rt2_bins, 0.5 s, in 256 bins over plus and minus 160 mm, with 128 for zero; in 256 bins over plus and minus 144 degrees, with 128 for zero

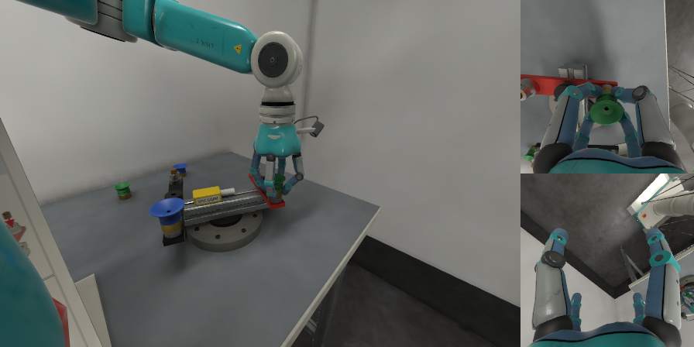R 491 -311 360, 0 0 -100, 0 100 0, 126, tips 0 -73 123, 72 0 123, 0 72 123, -72 0 123. L 409 252 107, 1 -1 -100, 37 -93 2, 23, tips 0 16 122, 18 0 122, 0 -20 122, -18 0 122. Base. Head 41 25. Camera 144 60 292, 68 60 -43, 66 -75 0

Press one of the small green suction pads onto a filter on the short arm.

0 128 128 128 128 128 128 0 128 128 128 128 128 128 128 128 128 128 128 128 127 127 121 128 128 128 239 128 127 127 126 129 126 127 130 126 129 129 126 128 128 128 128 128
